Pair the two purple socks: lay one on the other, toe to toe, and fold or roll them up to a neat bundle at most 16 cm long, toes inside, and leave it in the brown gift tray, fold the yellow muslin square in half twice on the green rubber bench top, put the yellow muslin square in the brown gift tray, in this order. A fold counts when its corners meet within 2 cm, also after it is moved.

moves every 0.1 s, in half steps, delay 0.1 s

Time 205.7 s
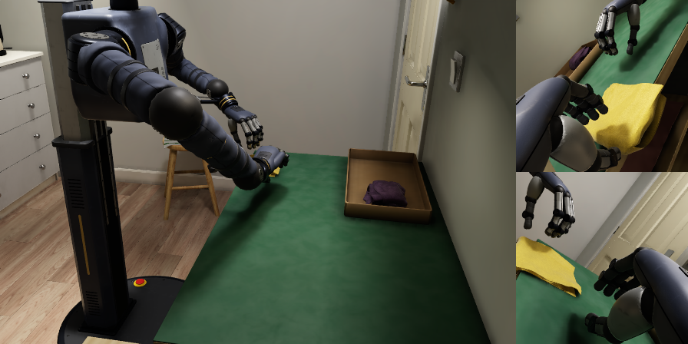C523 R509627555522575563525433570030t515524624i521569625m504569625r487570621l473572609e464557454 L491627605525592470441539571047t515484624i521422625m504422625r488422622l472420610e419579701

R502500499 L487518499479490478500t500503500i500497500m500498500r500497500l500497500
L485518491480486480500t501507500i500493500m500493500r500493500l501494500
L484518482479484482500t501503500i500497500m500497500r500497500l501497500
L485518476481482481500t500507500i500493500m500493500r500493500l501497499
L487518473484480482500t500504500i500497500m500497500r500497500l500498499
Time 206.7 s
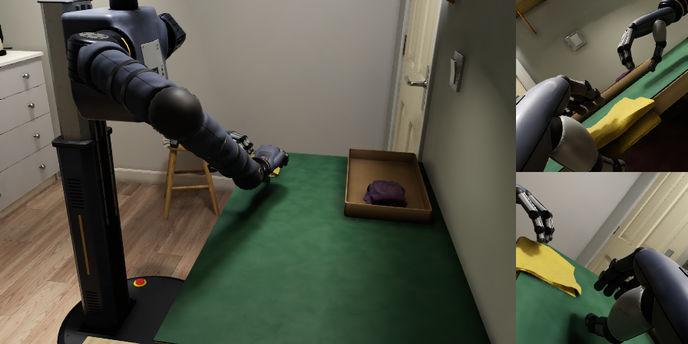C523 R509627554522575563525433570030t515524624i521569625m504569625r487570621l473572609e464557454 L486636595565564460446577535077t515499625i521407625m504407626r487407622l473406607e381598667

L510512470496484498500l500501501
L513510473498486501500
L515506476500488500500l500501500
L510504486l500499500
hold
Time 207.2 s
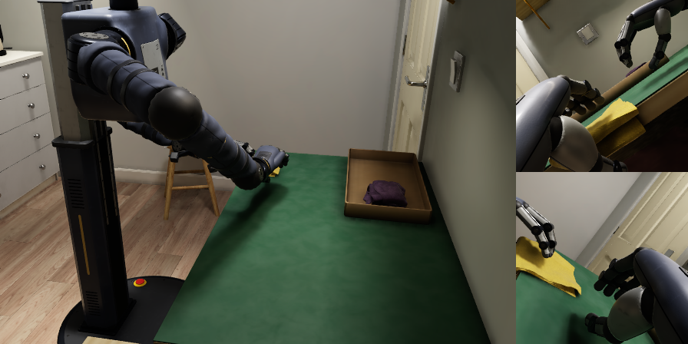C523 R509627554522575563525433570030t515524624i521569625m504569625r487570621l473572609e464557454 L489639587572561469444579524080t515501625i521406625m504406626r487406622l472406607e375604646

hold
hold
hold
hold
L507500500t500499500i500501500r500501500l500502501
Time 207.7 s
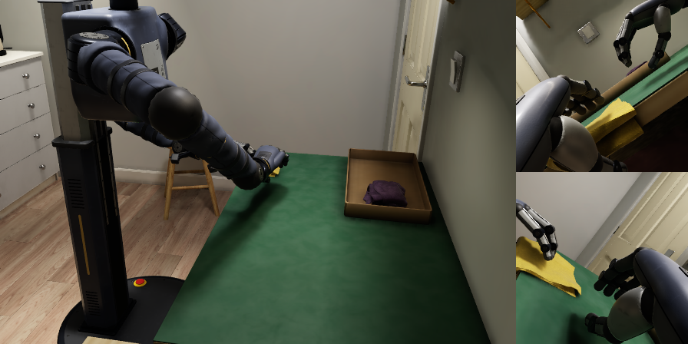C523 R509627554522575563525433570030t515524624i521569625m504569625r487570621l473572609e464557454 L490639587573561469444579524080t515501625i521406625m504406626r487406622l472404607e376605645

L512498500t500493501i500504501m500502500r500504500l500504502
L513498499t500496500i500504500m500504500l500503501
L511496498t500499500i500501500m500501500r500505500l500504501
L504494500t500494500i500503500m500502500
L498490501t500498500i500504500m500505500r500504500l500504501
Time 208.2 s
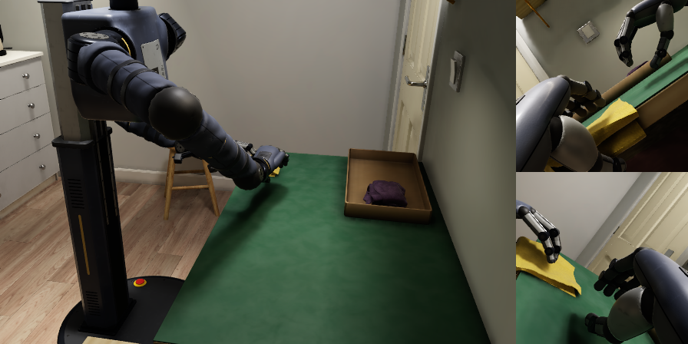C523 R509627554522575563525433570030t515524624i521569625m504569625r487570621l473572609e464557454 L492639587573561469444579524072t515497625i521410626m504409626r487410622l472409608e377606645

L495490503501498502500i500503500r500504500
L494490502502498503500t500499500i500503500m500505500r500505500l500505500
L492488503503500505500i500503500m500505500
L489488502t500494500m500505500r500505500l500505500
L489490502500500504500t500492500i500503500m500505500
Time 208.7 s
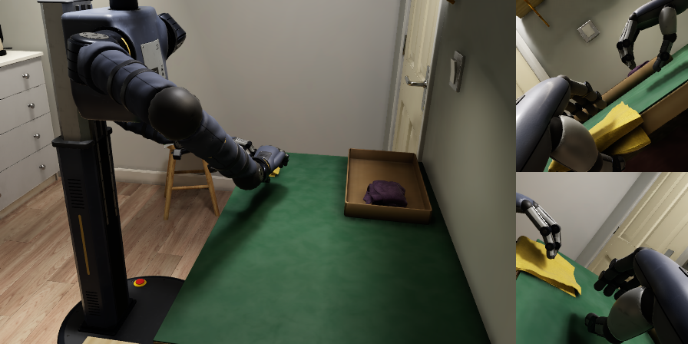C523 R509627554522575563525433570030t515524624i521569625m504569625r487570621l473572609e464557454 L491636587571563470442577525063t515493625i521415626m504416626r488417622l472416609e375605644

L490492504500500504500t500491500i500504500m500505500r500505500l500505500
L492492503502500503500t500498500m500505500
L494494502503500505500t500497500i500504500m500506500r500505500l500505500
L494496502t500496500i500505500
L497496502500500504500i500505500
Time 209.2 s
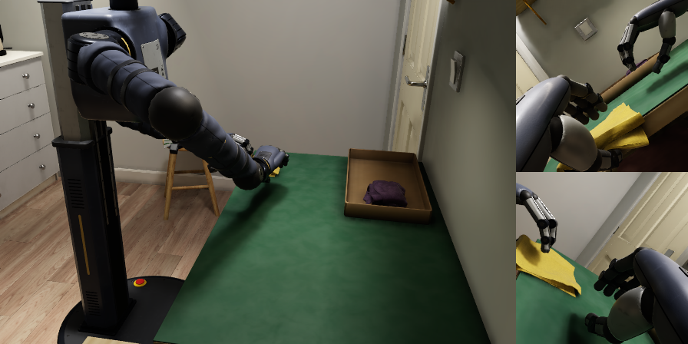C523 R509627554522575563525433570030t515524624i521569625m504569625r487570621l473572609e464557454 L488634588569567471438574526048t515485625i521420626m504424626r488423622l472422609e372602643

L498498501t500499499i500502499r500502500
Lt500494498i500504499m500503499r500506500l500505500
Lt500499500i500501500m500501500r500501500l500501500
Lt500496500i500502500m500501500r500504500l500504500
Lt500501500m500499500r500497500l501497500
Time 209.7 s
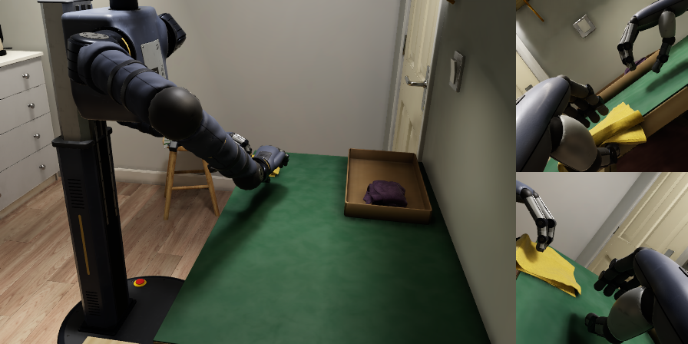C523 R509627554522575563525433570030t515524624i521569625m504569625r487570621l473572609e464557454 L488634588567568472437573526037t515479624i521426625m504428625r488429622l472427609e371601643

Lt500501500i500501500m500499500
L500500500501500502500t499500500i500502500m500501500r500499500l500499500
L502500499505500508500t500495500i500501500r500505500l500505500
L502502499508500516500t500497500i500502500m500503500r500504500l500503500
L502502499508500521500t500497500m500501500r500504500l500504500
L502502499508500521500t500493499i500505500m500503500r500503500l500504500
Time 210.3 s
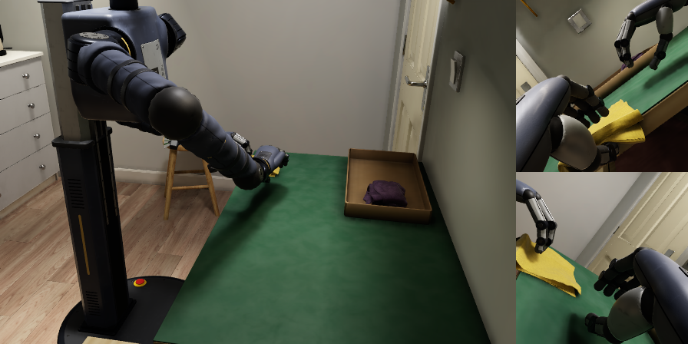C523 R509627554522575563525433570030t515524624i521569625m504569625r487570621l473572609e464557454 L488634588563573474433568529033t515476624i521428625m504429625r488431622l473429609e371601641

L502504499508500521500t500497500m500504500l500502500
L500504500507500519500t500497500i500504500m500505500r500504500l500504500
L500502500507500515500t500498501i500504500m500505500
L498500501506500513500t500499500i500501500m500501500r500504500l500504500
L497500502504500510500t500493498i500504499m500502499r500504500l500504500e504504500
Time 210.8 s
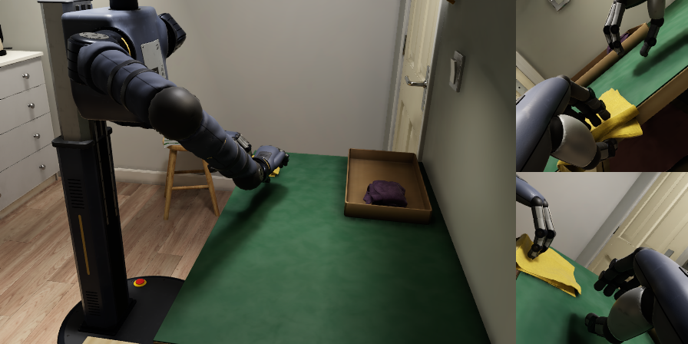C523 R509627554522575563525433570030t515524624i521569625m504569625r487570621l473572609e464557454 L488636588549585480422553533022t515471624i521434625m504435625r488436622l472434609e371603633

L497500502t500496500i500504500m500505500r500504500l500504500
L495502503498500497500
L492502503496500490500t500499501i500503501m500504500r500504499l500504500
L490502504495500484500t500496500i500504500m500504500
L492502503492500479500t500496500i500505500m500505500r500506500l500506500
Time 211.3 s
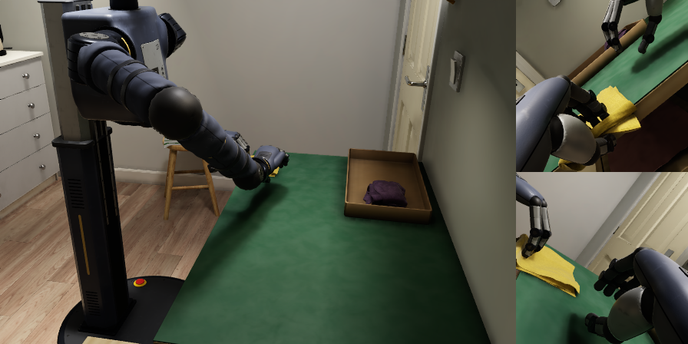C523 R509627554522575563525433570030t515524624i521569625m504569625r487570621l473572609e464557454 L486636589548585480421552533013t515467624i521439625m504440625r488441622l472439609e370602635

L492502503492500479500t500495500i500506500m500505500l500506500
L495502503492500484500t500496500i500505500m500505500r500505500l501506500
L497502502495500489500t500495500i500506500m500505500r500506500l501506500
L498502501497500492500t500494499i500507499m500506499r500506500
Lt499493499i500508498m500506499
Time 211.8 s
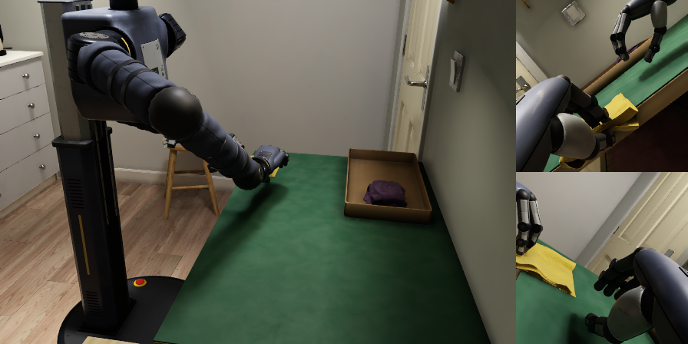C523 R509627554522575563525433570030t515524624i521569625m504569625r487570621l473572609e464557454 L485636589561575475431566529002t516463625i521445626m504447626r487449622l472448610e369599642

Li500505499m500502499
Lt500486496i499508497m500504498l500501500
Lt501479493i498512496m501506497
Lt502476491i499512495
Lm501507496
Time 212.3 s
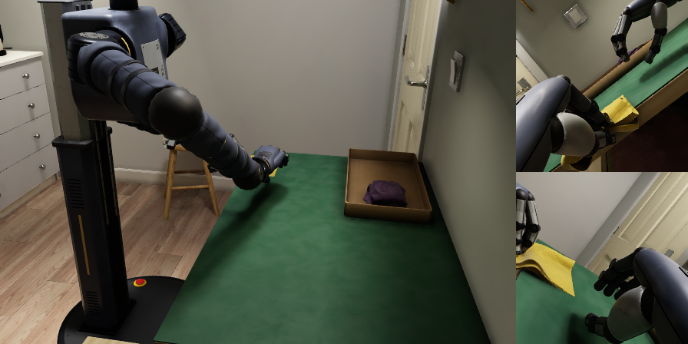C523 R509627554522575563525433570030t515524624i521569625m504569625r487570621l473572609e464557454 L485636589562574474432567529000t515463626i521448626m504448626r487452622l473451610e369599642

Li499513495
hold
R500498507498500501500 Lt501478492
R502492537486504504500 L502498499499500498500t500484494i498509497m500504498r500498500l499497500
R501486568473506510500 L503498498498500497500t500492497i499503498m500501498r500495499l499493501
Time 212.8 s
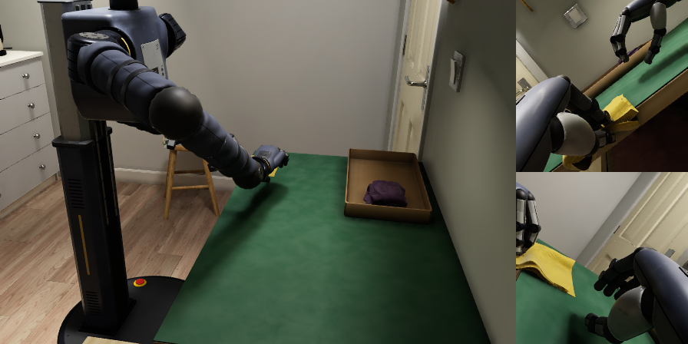C523 R509627556522576561526435571030t515524624i521569625m504569625r487570621l473572609e465557454 L485636589562574474432567529000t516462626i522447626m504448626r487452622l473451609e369599642

R495486574470504512500 L504498500498500497500t499504499i499493499m500492499r500491500l500488500
R493490564471502511500e483592518 L503496501498500497500t499504499i499493499m500492499r501493500l500491500
R495496555473504510500e486600530 L503496498498500497500t499501499i500493499m500496500r500494500
R497500554471506511500 L502498496498500494500t500505499i500492499m500494500r500492500l500494499
R498502560470508512500 L502498499497500492500t500505500i500494500r500492500l501494499
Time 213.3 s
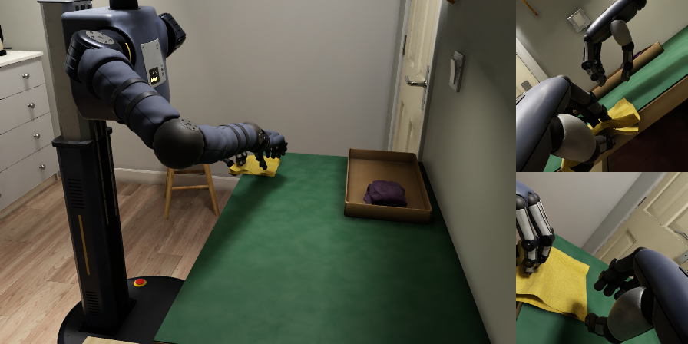C523 R508625573515591538535459584030t515524624i521569625m504569625r487570621l473572609e464574460 L486635588564572473434570528009t515465624i521441625m504441625r488442622l472439610e370600643

R496508562470508512500 L504498502496500490500t500507500i500494500m500494500r500492500l501493500
R496512550475506509500 L503498501495500492500
R497508525 L500498500497500495500
R498502504497500502500 L499498498500500496500
L499500498
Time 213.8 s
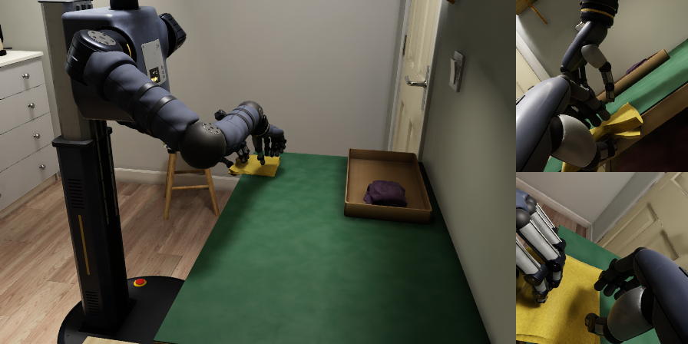C523 R507627584509598519541479589030t515524624i521569625m504569625r487570621l473572609e473580475 L487634589569566471439575526023t515472624i521434625m504434625r488433622l473432609e371600644

hold
hold
hold
hold
hold
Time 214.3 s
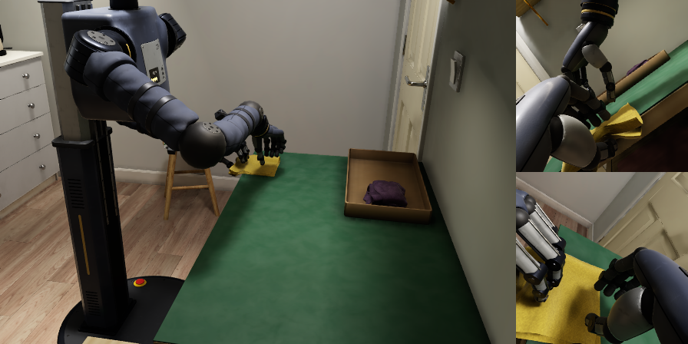C523 R507627583508598519541480589030t515524624i521569625m504569625r487570621l473572609e473580475 L487635588570566471440575526024t515472624i521434625m504434625r488433622l473431609e371600644

hold
hold
R500518500
R500534500499500498500
R500534500
R498524501
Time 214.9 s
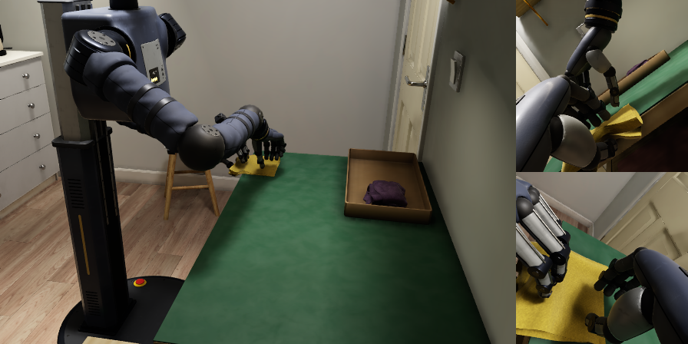C523 R507631583509598519541480589030t515524624i521569625m504569625r487570621l473572609e472582476 L487635588570566471440575526024t515472624i521434625m504434625r488433622l473431609e371600644

hold
R500504500
hold
hold
R507504500 L500498500497500495500t500502500i500498500m500498500r500498500l500498500
R513504499 L500498500495500489500t500503500i500497500m500497500r500497500l500497500
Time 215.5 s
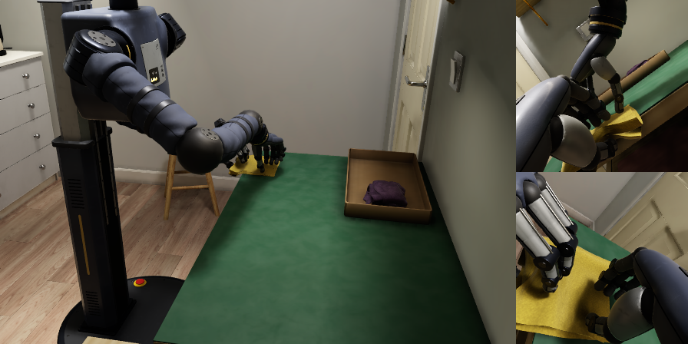C523 R507633583509598518541480589030t515524624i521569625m504569625r487570621l473572609e472583476 L487635588570566471440575526024t515472624i521434625m504434625r488433622l473431609e371600644

R516504499 L501500502495500489500
R518504498 L501500502496500490500
R517504496 L500500500497500495500
R516504495t498499500 L500500500498500497500
R511504498
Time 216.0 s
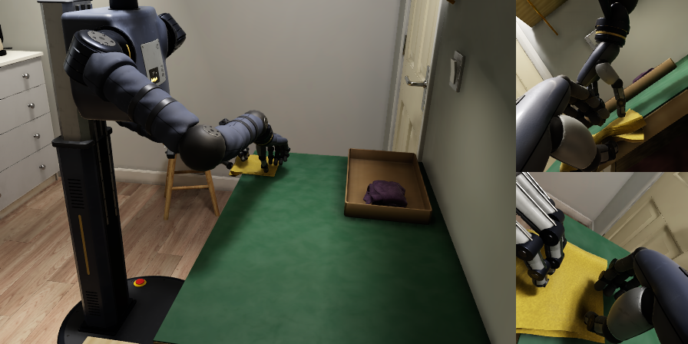C523 R510634583509598518541480589029t517525624i521569625m504569625r487570621l473572609e473582477 L487634588575558469446581523029t514475624i521431625m504431625r488430622l473429609e372601646

Rt497498500 L500500500
hold
hold
Rt497498501
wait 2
R501490497
R497478499t497497500
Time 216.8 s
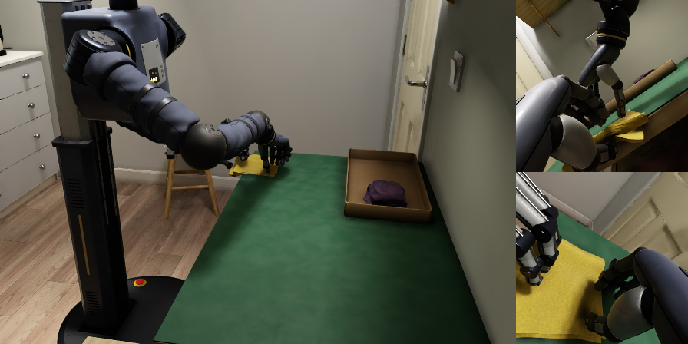C523 R511634583509598518541480589029t516525625i521569625m504569625r487570621l473572609e473581477 L486634588575558469447582523029t514475624i521431625m504431625r488430622l473429609e372601646

R484480505t499499500
R470490509t501501499
R472500508
R482506505t502501500
R492518503
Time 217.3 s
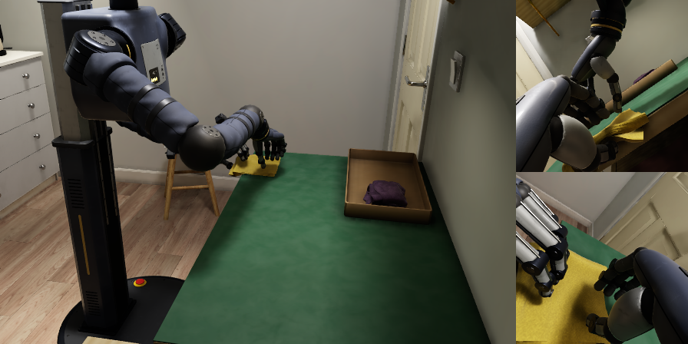C523 R507630584509598518541480589030t514524624i521569625m504569625r487570621l473572609e473582476 L487634588575558469447582523029t514475624i521431625m504431625r488430622l473429609e372601646

R498526501
R500520500
hold
hold
hold
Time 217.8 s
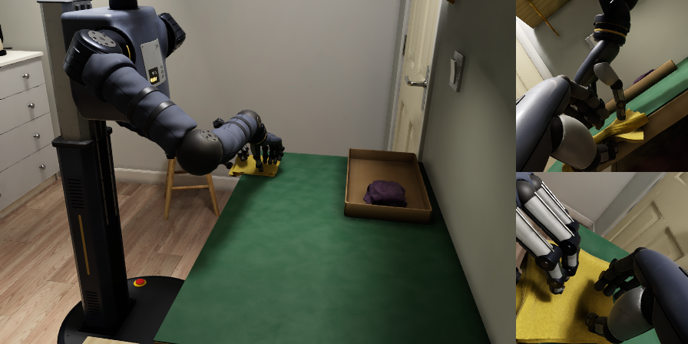C523 R506634584509598518541479589030t515525624i521569625m504569625r487570621l473572609e472584477 L486634588575558469447582523029t514475624i521431625m504431625r488430622l473429609e372601646

R506508498
R512508497
R517508496t500499500
R518508495t498499500
R520508494
R520506494502502499500t496498500
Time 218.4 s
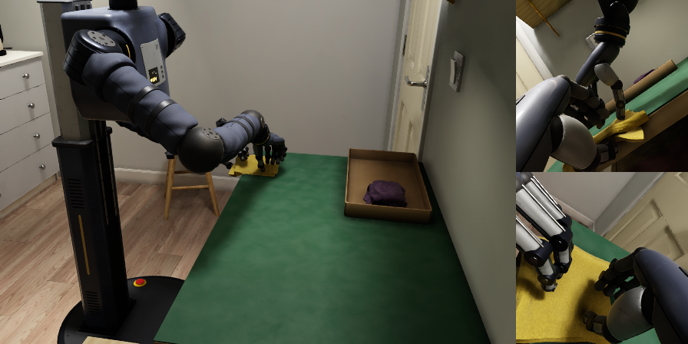C523 R508634584509598518541480589029t518525624i521569625m504569625r487570621l473572609e472583477 L486634588575558469447582523029t514475624i521431625m504431625r488430622l473429609e372601646

Rt495497500
R507504496
R502492496t495497501
R502478496t496496501e508482495
R495468496t499498500
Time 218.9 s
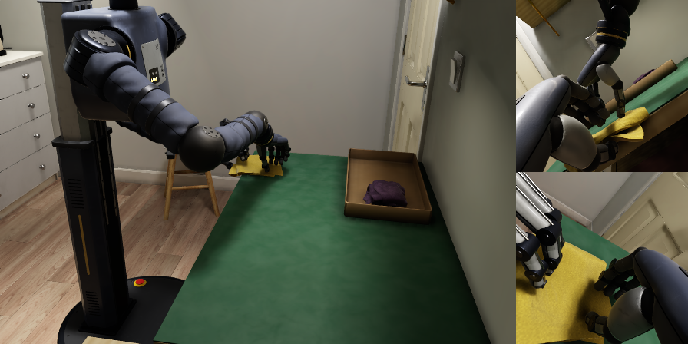C523 R510633583509598519542479589030t514525624i521569625m504569625r487570621l473572609e473582477 L487634588575558469447582522029t514475624i521431625m504431625r488430622l473429609e372601646

R488470496t502501500
R490480499
R497494499
hold
hold
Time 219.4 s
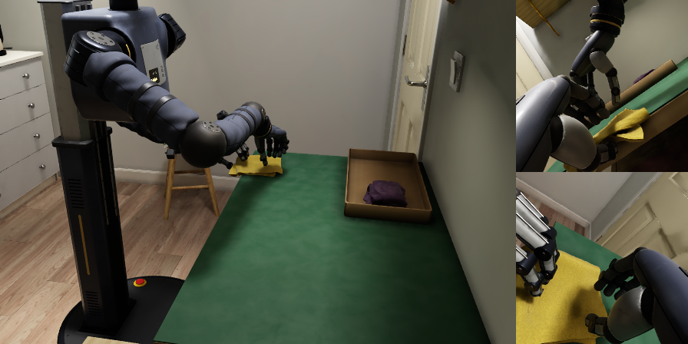C523 R509627583509598519541479588031t514524624i521569625m504569625r487570621l473572609e474579475 L487634588575558469447582523029t514475624i521431625m504431625r488430622l473429609e372601646

hold
R508508509
R516516518
R511520514
R503520505
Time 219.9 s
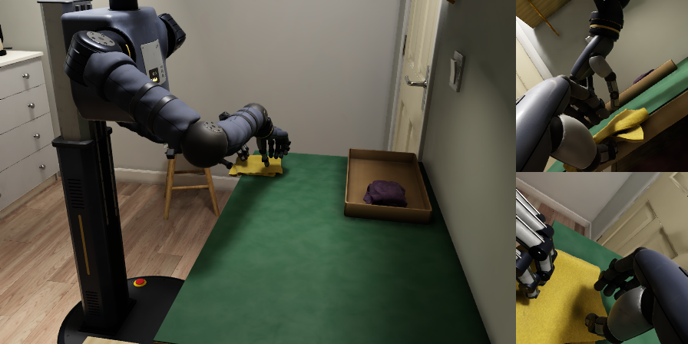C523 R511629584509598519542479588030t515524624i521569625m504569625r487570621l473572609e475580477 L487634588575558469447582523029t514475624i521431625m504431625r488430622l473429609e372601646

R500520500
R500518500
R500510500
R498504501
R493504500
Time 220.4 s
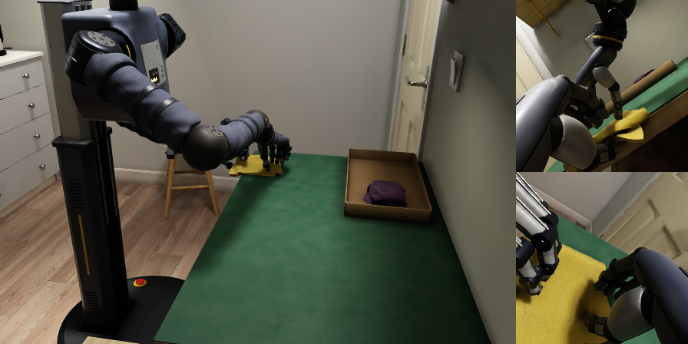C523 R511633585509598519541479589030t514524624i521569625m504569625r487570621l473572609e474582478 L487634588575558469447582523029t514475624i521431625m504431625r488430622l473429609e372601646

R486504497
R482504497t502500500
R480502498
R482502497
R481502496t503497500
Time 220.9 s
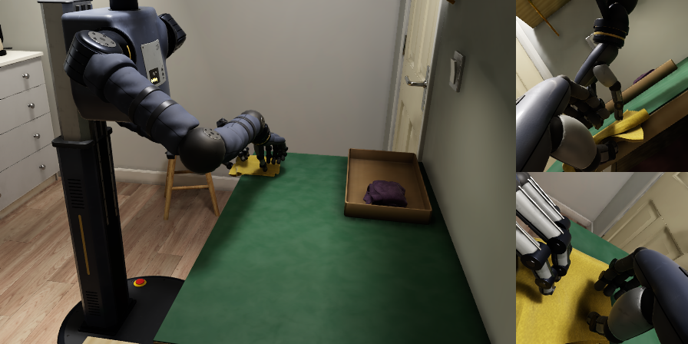C523 R508634585509598519541479589028t514526624i521569625m504569625r487570621l473572609e472584477 L487634588575558469447582523029t514475624i521431625m504431625r488430622l473429609e372601646

R481502496t503497501
R483502496t502496501
R489502498
R496500500t502496501
R498486501t502495501
